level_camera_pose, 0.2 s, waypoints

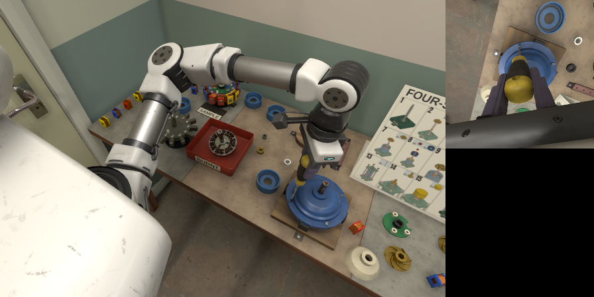R 191 474 332, 0 100 0, -3 0 100, 30. Base. Camera 1499, 0 77 63, 100 1 0
R548618333500600500497500600030 B500500500

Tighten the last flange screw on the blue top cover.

R548619333500600499497501600020
